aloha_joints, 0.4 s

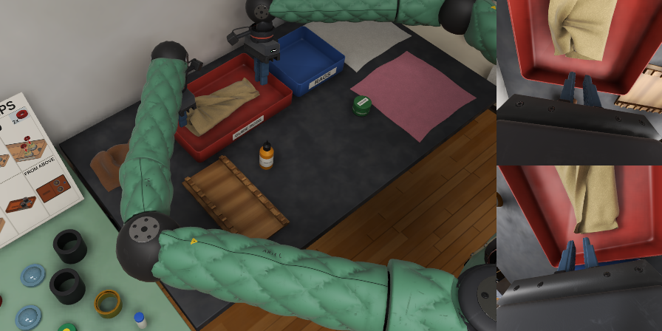R joints 84 20 -89 69 101 -88 -36, 910 -3 62, -23 18 -96, 97 -8 -25, 16. L joints 85 40 -89 81 86 -86 -49, 923 266 67, 0 0 -100, -100 0 0, 16. Torso joints 668. Base. Camera 106 683 1091, 46 -37 -81, -62 -78 0
[1.478, 0.697, -1.556, 1.405, 1.501, -1.506, -0.856, 0.15, 1.461, 0.350, -1.546, 1.201, 1.768, -1.529, -0.633, 0.14, 0.668, 0.000, 0.000, 0.000]

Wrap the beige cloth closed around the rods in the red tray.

[1.500, 0.717, -1.537, 1.425, 1.514, -1.542, -0.859, 0.15, 1.513, 0.401, -1.570, 1.331, 1.640, -1.477, -0.622, 0.14, 0.668, 0.000, 0.000, 0.000]
